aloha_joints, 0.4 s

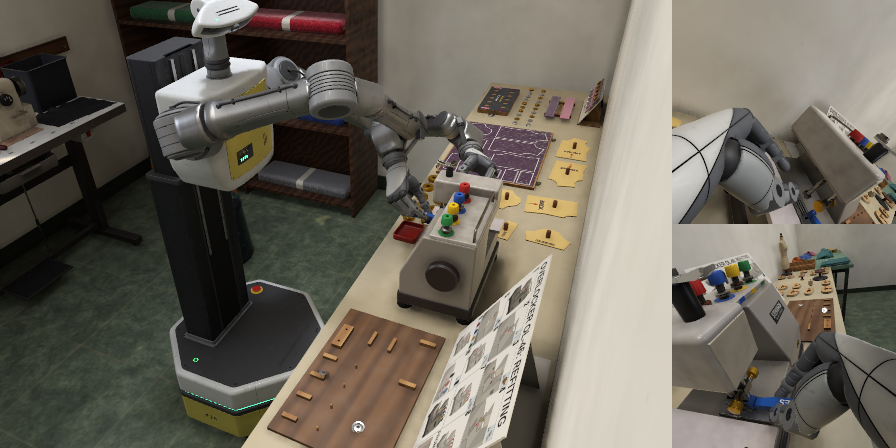R joints 113 15 -111 86 -99 92 19, 628 -3 127, 68 -1 -73, -7 -100 -6, 2, tips 16 35 134, 18 57 135, 7 49 68, -11 41 63. L joints 40 41 -24 96 99 -44 42, 706 94 170, -22 -94 -24, -97 22 0, 7, tips 16 -34 134, 17 -67 135, 7 -47 80, -11 -43 71. Torso joints 607. Base. Camera 949 -1158 894, -37 75 -55, 91 42 -4
[0.695, 0.722, -0.425, 1.675, 1.727, -0.760, 0.724, 0.07, 0.016, -0.034, 0.134, 0.017, -0.067, 0.135, 0.007, -0.047, 0.080, -0.011, -0.043, 0.071, 1.971, 0.266, -1.936, 1.493, -1.725, 1.609, 0.335, 0.02, 0.016, 0.035, 0.134, 0.018, 0.057, 0.135, 0.007, 0.049, 0.068, -0.011, 0.041, 0.063, 0.607, 0.000, 0.000, 0.000]

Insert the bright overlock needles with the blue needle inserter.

[0.695, 0.722, -0.425, 1.675, 1.727, -0.760, 0.724, 0.07, 0.016, -0.034, 0.134, 0.017, -0.068, 0.135, 0.007, -0.047, 0.080, -0.011, -0.044, 0.071, 1.973, 0.271, -1.934, 1.500, -1.728, 1.604, 0.343, 0.00, 0.023, 0.080, 0.110, 0.026, 0.020, 0.110, 0.007, 0.048, 0.068, -0.011, 0.041, 0.064, 0.607, 0.000, 0.000, 0.000]
